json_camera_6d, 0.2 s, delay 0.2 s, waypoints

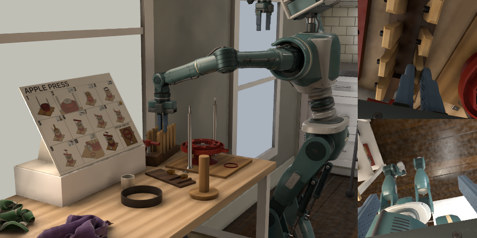R 417 -450 2423, 0 98 21, 52 -18 84, 110. L -66 42 2040, 1 98 21, 94 7 -34, 10. Base. Camera 601, 0 -98 -21
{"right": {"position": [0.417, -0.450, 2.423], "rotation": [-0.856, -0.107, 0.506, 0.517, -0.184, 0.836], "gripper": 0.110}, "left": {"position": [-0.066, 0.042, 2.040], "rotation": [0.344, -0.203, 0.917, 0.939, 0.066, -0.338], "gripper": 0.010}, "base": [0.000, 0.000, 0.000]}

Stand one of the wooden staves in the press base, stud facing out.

{"right": {"position": [0.417, -0.450, 2.423], "rotation": [-0.856, -0.107, 0.506, 0.517, -0.184, 0.836], "gripper": 0.110}, "left": {"position": [-0.056, 0.005, 2.022], "rotation": [0.148, -0.209, 0.967, 0.989, 0.026, -0.146], "gripper": 0.007}, "base": [0.000, 0.000, 0.000]}
